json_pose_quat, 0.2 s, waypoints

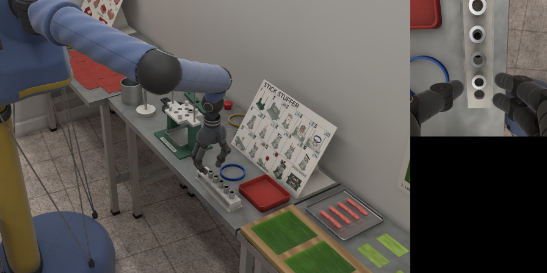R 550 -522 93, -1 0 -100, -100 -3 1, 40, tips 0 -32 176, 15 31 178, -15 31 178. Base. Camera -201 -2009 1330, 36 75 -56, 90 -43 1
{"arm": {"position": [0.550, -0.522, 0.093], "rotation": [0.002, 0.717, -0.697, -0.005], "gripper": 0.040, "thumb": [0.000, -0.032, 0.176], "index": [0.015, 0.031, 0.178], "middle": [-0.015, 0.031, 0.178]}, "base": [0.000, 0.000, 0.000]}

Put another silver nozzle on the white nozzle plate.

{"arm": {"position": [0.552, -0.524, 0.075], "rotation": [0.001, 0.717, -0.697, -0.001]}}
